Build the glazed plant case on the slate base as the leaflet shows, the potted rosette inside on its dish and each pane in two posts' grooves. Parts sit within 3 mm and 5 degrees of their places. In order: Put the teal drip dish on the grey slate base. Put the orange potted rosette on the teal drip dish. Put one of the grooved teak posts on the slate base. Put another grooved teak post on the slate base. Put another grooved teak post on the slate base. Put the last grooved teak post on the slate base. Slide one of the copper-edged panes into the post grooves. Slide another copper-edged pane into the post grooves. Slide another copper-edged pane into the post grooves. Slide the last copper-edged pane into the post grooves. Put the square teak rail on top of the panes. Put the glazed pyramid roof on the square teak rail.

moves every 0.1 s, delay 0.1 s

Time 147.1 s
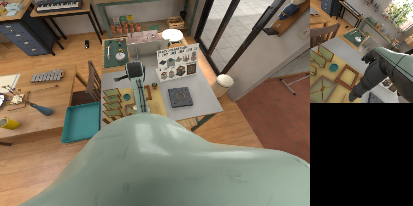C562 R469647370500600500477500597115t519487648i527625649m505626650r484626645e493652283

hold
Rm500498500
Ri497500500m500477498r500488501
Ri495500500m501448482r500451492
Ri493500499m502436455r502430465
Rm502454450r503441438
Rm502481465r503473445
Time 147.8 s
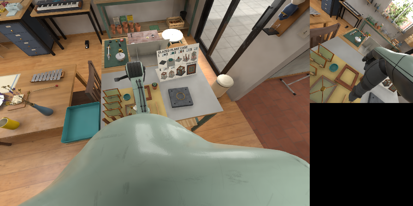C562 R469648370500600500477500597091t519487648i522623649m506572629r483575635e493652283

Rr501495471
Rm500499493r500500491
Ri500501500m500500494r500500498
R495509502500499500500t500503501i500497500m500500496
R488524506500497500500t500507501i500493500
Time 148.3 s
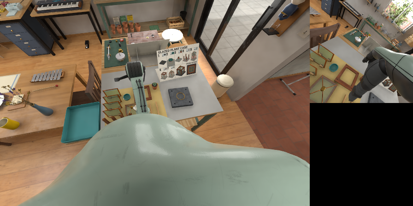C562 R469648370500600500477500597080t520487647i520621650m508553590r486548580e492652282

R481536509500495500500t500510501i500491500
R477543510501495500500t500511500i500495500
R476546510501495501500t500509500i500495500
R476547510501494501500t500504501i500493501m500500499r500500499
R476546511502494501500t500514501i500481500m500500496r500501497
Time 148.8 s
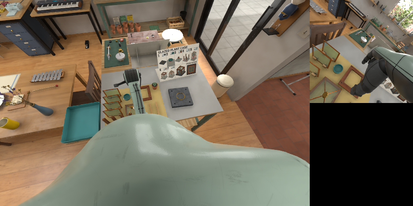C562 R458669375500600499468501595060t520502649i520610650m508553590r486548580e492654276

R476547511502494501500t500501500i500499500m500499500r500501500
R476547510501495501500t500510500i500494500m500500499r500500499
R477547510501495501500t500495499i500510499m500500502r500500502
R478546510502495501500
R478545510502495501500r500500501
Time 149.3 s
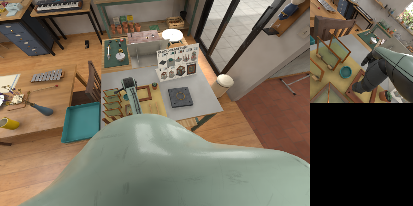C562 R446693381500600500459500591048t520510649i520601651m508552588r486549578e490654276

R482539508502496501500
R487532506501497500500
R493520503501498500500
R497507501
hold
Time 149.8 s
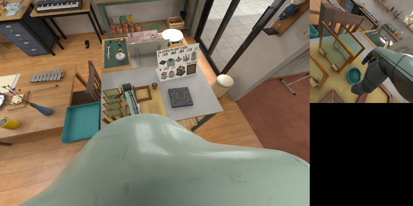C562 R437712384500600501452499588057t520504649i520608650m508552589r486549580e487652279

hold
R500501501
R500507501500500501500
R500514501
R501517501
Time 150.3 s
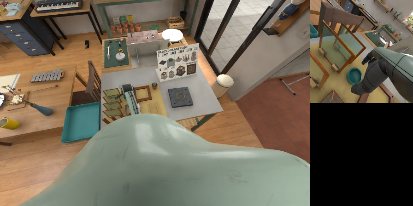C562 R437714384499600501452498588057t520504649i520608650m508552589r486549580e487652279

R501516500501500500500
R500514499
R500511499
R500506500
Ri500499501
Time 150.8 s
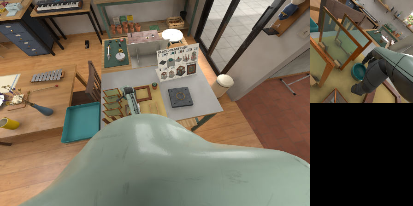C562 R437722385499600502452498588058t520504649i520610649m508552589r486549580e487652280

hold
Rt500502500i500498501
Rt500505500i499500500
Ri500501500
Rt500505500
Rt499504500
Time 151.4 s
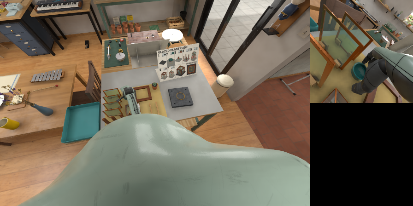C562 R437722385499600502452498588054t520508649i519611650m508552589r486549580e487652280

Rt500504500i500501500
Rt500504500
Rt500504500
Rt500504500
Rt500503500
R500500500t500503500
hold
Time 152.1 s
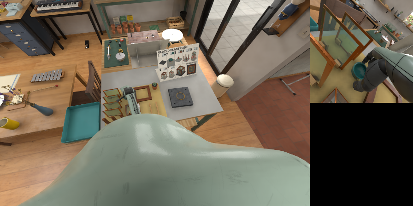C562 R437722385499600502452498588046t520517649i519612650m508552589r486549580e487652280

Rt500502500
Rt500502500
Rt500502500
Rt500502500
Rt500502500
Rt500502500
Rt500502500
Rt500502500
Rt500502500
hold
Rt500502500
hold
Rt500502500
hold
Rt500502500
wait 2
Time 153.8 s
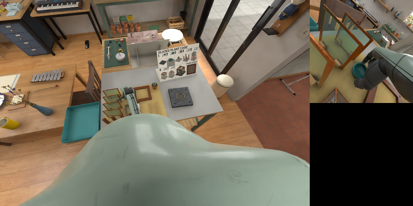C562 R437722385499600502452498588038t520524649i519612650m508552589r486549579e487652280

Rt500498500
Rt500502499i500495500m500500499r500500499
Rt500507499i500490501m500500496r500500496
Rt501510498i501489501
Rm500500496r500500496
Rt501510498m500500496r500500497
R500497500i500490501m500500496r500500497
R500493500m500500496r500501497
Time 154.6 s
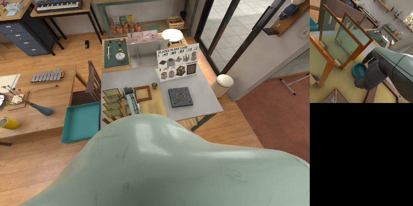C562 R437722385499600502452498588035t520526648i520609650m508553582r486549573e487652280

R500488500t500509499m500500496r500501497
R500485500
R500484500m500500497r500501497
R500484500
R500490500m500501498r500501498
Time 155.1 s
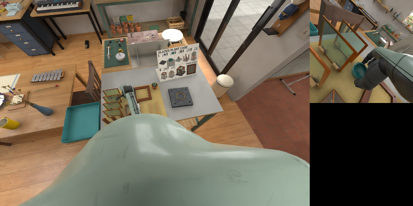C562 R437714385499600502452497588036t520526649i519608651m508553577r486551569e487653279

hold
hold
R515495500500502500500
R532490499500505500500
R544491498500507500500
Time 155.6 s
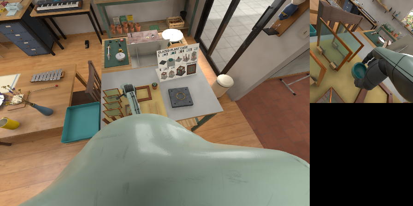C562 R442712384499600502454498589036t519526649i519608651m508554576r486551568e489653278

R550496498500508500500
R552498498500508500500
R552499499499507500500
R552500499499507499500
R552500499500508499500
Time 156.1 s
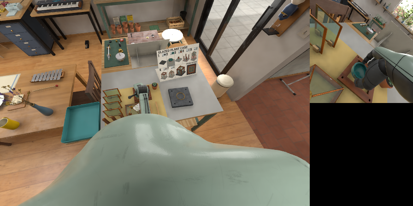C562 R469710384498600502468497595036t519526649i519608651m508554576r486551568e496656271

R552500498500509499500
R553500499500509499500
R552500499500509499500
R552501499500509499500
R553501500500510499500
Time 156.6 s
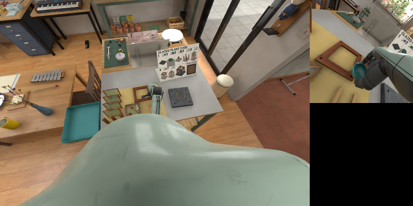C562 R498710383499600502484497599036t519526649i519608651m508554576r486551568e502657267

R552500500500510499500
R552500499500510499500
R552501499500511499500
R552501500500512499500
R552500501500512499500
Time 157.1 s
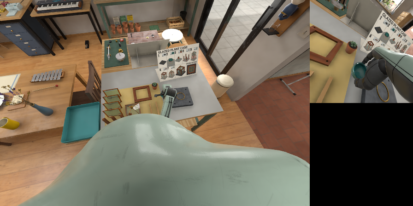C562 R527710382499600502504498600036t519526649i519608651m508554576r486551568e507656268

R551501500499512499500
R550502500499512499500
R549503501500513499500
R545504500500513499500
R534505500500512499500
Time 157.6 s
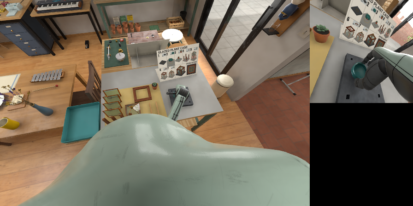C562 R555712383500600502527498596036t519526649i519608651m508554576r486551568e514654273

R521506500500510499500
R510504501
hold
hold
hold
